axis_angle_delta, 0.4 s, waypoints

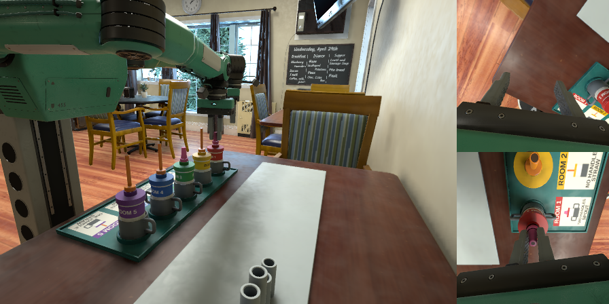R 446 207 136, -1 1 -100, -98 -18 1, 15. L 418 433 160, 0 0 -100, 38 -93 0, 72. Base. Camera 791 -539 326, -36 89 -28, 93 38 2

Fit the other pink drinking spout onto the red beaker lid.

right position: -0.1 -0.2 -2.1; rotation: -0.75 0.67 0.01 0.1; gripper: 0.9
left position: 0.0 0.0 0.0
base: 0.0 0.0 0.0
